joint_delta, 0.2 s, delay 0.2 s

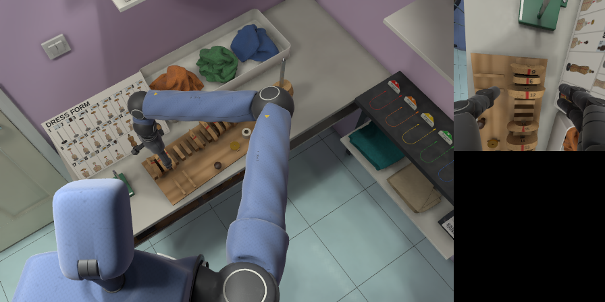R joints 78 4 -103 93 -74 -19 131, 658 197 134, 11 5 -99, 67 73 11, 112, tips 0 -68 177, 15 66 178, -15 67 178. Torso joints 912. Base. Camera -58 -271 1668, 44 12 -89, 16 -99 -5

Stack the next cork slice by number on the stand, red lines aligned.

R513484473491514513509501t500499500i500501500m500500500 B500500500
